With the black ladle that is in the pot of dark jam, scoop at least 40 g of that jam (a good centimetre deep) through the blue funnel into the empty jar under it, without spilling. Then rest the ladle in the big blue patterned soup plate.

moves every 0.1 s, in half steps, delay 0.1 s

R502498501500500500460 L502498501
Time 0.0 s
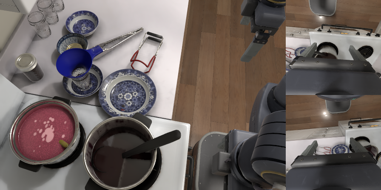C563 R567610342500600500480500402110e640566367 L543621263500600500480500402110e611569225

R496504493494504500460
R484516483485508500460
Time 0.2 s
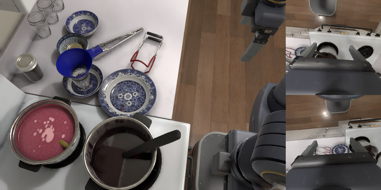C563 R567610342500600498479498402110e640566367 L543621263500600500480500402110e611569226

R469530469473516499500
R452542452461524498500
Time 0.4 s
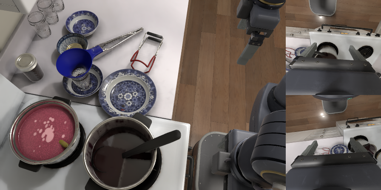C563 R563613339500599490474490404098e638566366 L543621263500600500480500402110e611569226

R438554438449530499460
R428560427442534499460
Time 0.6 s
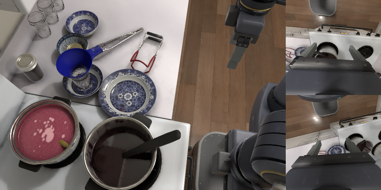C563 R557619332499596472464474410069e634566364 L543621263500600500480500402110e611569226

R421562424440536499471
R416564418436538498500
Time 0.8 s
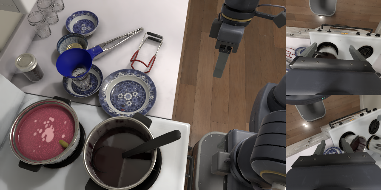C563 R548626324495588453453456423041e629567363 L543621263500600500480500402110e611569226

R416562418438538500500
R414562418438538500500
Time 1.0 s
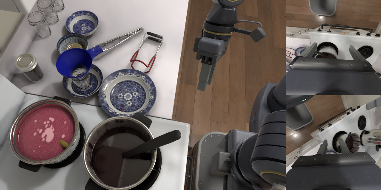C563 R539633316488576436444442442040e622568361 L543621263500600500480500402110e611569226

R417560421440536501500
R424556428446534500500
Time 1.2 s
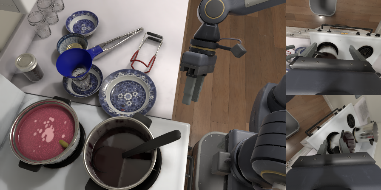C563 R530639307479560423437431463040e613571361 L543621263500600500480500402110e611569226

R442542446459526500500e433530495
R458530462471518501500
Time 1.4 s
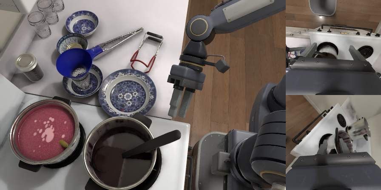C563 R523644301472548417434428481040e606574361 L543621263500600500480500402110e611569225

R477516477483512502500
R492504490492506500500
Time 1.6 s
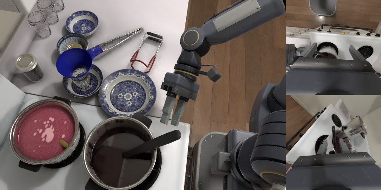C563 R520646299468542415433426489040e602576360 L543621263500600500480500402110e611568225

hold
R504498501
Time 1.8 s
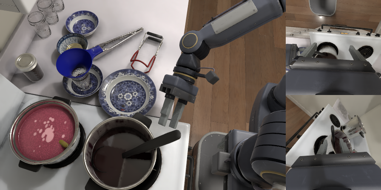C563 R520646298467541415433427491040e602576360 L543621263500600500480500402110e611568225

R504498501499500502494
R499504489
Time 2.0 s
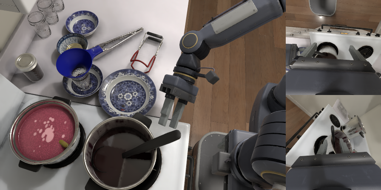C563 R520646298467541415433426491040e602576361 L543621263500600500480500402110e611568225

R492512469500498500488
R485518455
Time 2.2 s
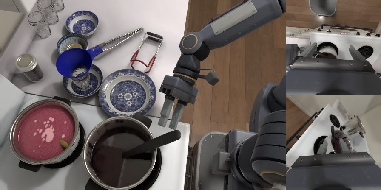C563 R519648295467541415433426490028e600577359 L543621263500600500480500402110e611568225

R483518452500498500494
R488516460
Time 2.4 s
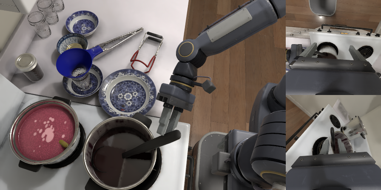C563 R517650290468541415433426490022e597579357 L543621263500600500480500402110e611568226

R492512469
R494508482
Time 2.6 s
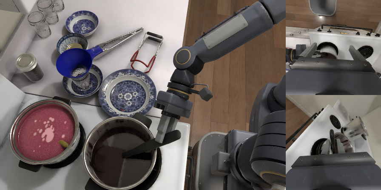C563 R516652287468541415433426490022e595580355 L543621263500600500480500402110e611568225

R500502494
hold
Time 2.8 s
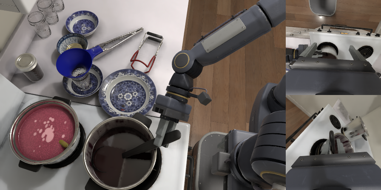C563 R515652286468541415433426490022e594581355 L543621263500600500480500402110e611568225

R504498501499500502478
hold
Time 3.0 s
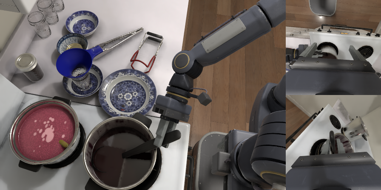C563 R515652286468541414434426490022e594581355 L543621263500600500480500402110e611568225

hold
hold
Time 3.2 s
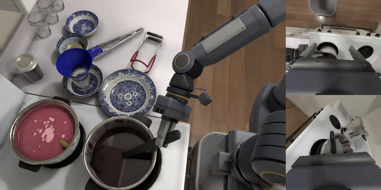C563 R515652286468541414434426490008e594581355 L543621263500600500480500402110e611568225

hold
hold
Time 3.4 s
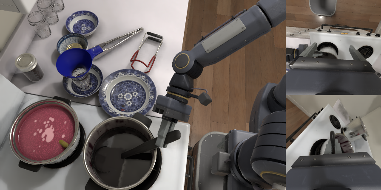C563 R515652286468541414434426490008e594581355 L543621263500600500480500402110e611568225

hold
hold
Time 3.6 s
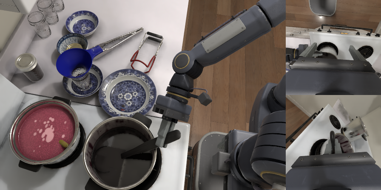C563 R515652286468541414434426490008e594581355 L543621263500600500480500402110e611568225

R503496503
hold
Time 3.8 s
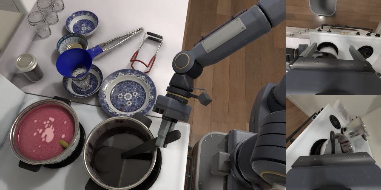C563 R515652286468541414434426490008e594581355 L543621263500600500480500402110e611568225

hold
hold
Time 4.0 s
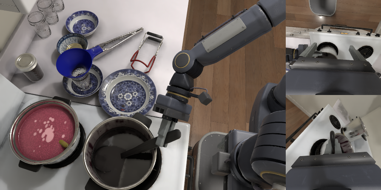C563 R515652286468541414434426490008e594581355 L543621263500600500480500402110e611568225

R506494500
R510488501502500499500
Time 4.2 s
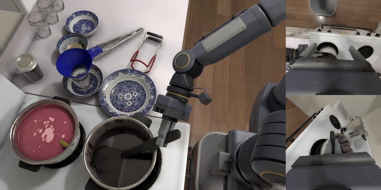C563 R516651286468541414434426490008e595580355 L543621263500600500480500402110e611568225

R512484501
R514480502501500498500
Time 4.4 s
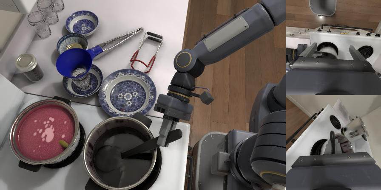C563 R517650286468542415433427489008e596579355 L543621263500600500480500402110e611568225

R516474502
R516468502
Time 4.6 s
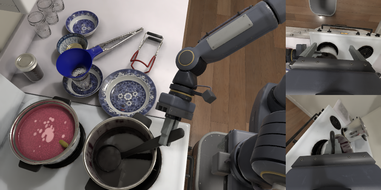C563 R518648286469542415432427489008e598578355 L543621263500600500480500402110e611568225

R514460502
R513452499
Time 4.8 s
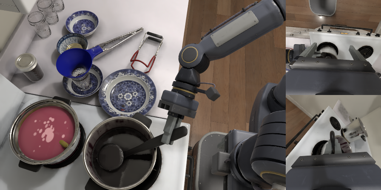C563 R519644286469542415432428489008e601576356 L543621263500600500480500402110e611568225

R513444499
R512446501499502504500
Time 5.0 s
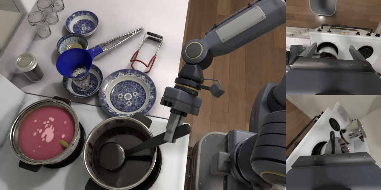C563 R521639286469542415432428489008e604575356 L543621263500600500480500402110e611568225

R510448501
R508452500499500502500e524488494
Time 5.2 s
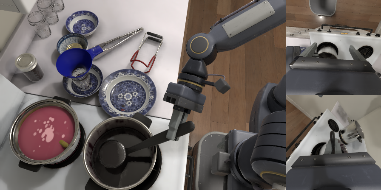C563 R522633286468542415432427490008e607573357 L543621263500600500480500402110e611568225

R502452499501500496500
R497444497501502490500
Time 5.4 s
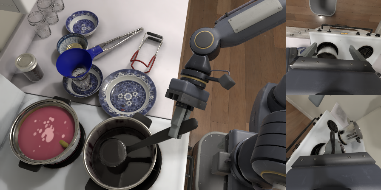C563 R522629286469543415431429489008e610572355 L543621263500600500480500402110e611569226

R490440497502502484500
R485438496503502482500
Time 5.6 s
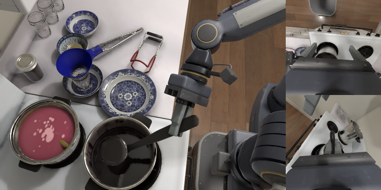C563 R521624286470545416427432490008e610571354 L543621263500600500480500402110e611569226

R478440496503502480500
R479444494501500482500
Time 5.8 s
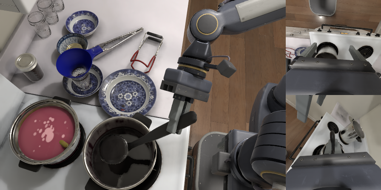C563 R518617285474550417421440489008e609572351 L543621263500600500480500402110e611569226

R482458497500500485500
R490472499500502492500
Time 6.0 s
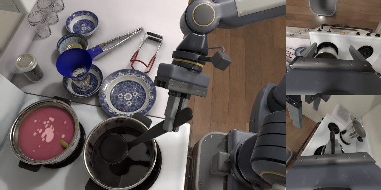C563 R516612285478552417417445488008e606573349 L543621263500600500480500402110e611569226

R496484501499502496500
hold
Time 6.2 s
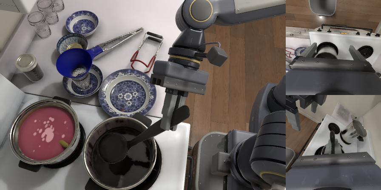C563 R515610285478552417416447489008e605574348 L543621263500600500480500402110e611569225

hold
hold
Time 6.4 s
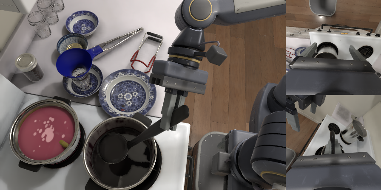C563 R515610285479552417416448489008e605574348 L543621263500600500480500402110e611569225

hold
hold
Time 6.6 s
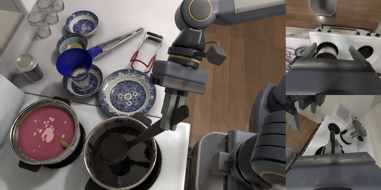C563 R515610285479552417416448489008e605574348 L543621263500600500480500402110e611569225

hold
hold
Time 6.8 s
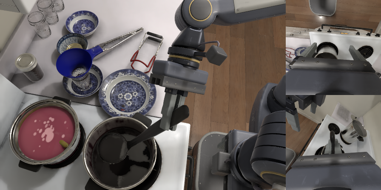C563 R515610285479552417416448489008e605574348 L543621263500600500480500402110e611569225

hold
hold
